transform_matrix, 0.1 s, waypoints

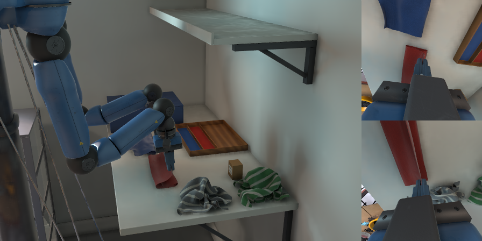R 438 -102 72, 9 -1 -100, 99 -8 9, 2. L 450 101 71, 9 -1 -100, 99 -6 9, 2. Base. Camera 115 -1287 709, 28 90 -35, 95 -30 -1
right matrix: 0.083 0.993 0.085 0.438 0.997 -0.082 -0.008 -0.102 -0.001 0.085 -0.996 0.072; gripper: 0.002
left matrix: 0.062 0.994 0.090 0.450 0.998 -0.061 -0.011 0.101 -0.006 0.091 -0.996 0.071; gripper: 0.002
base: 0.000 0.000 0.000

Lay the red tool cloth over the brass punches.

right matrix: 0.111 0.990 0.089 0.460 0.994 -0.111 -0.007 -0.105 0.003 0.089 -0.996 0.069; gripper: 0.003
left matrix: 0.037 0.995 0.088 0.471 0.999 -0.036 -0.011 0.099 -0.008 0.088 -0.996 0.067; gripper: 0.004
base: -0.001 0.000 -0.001
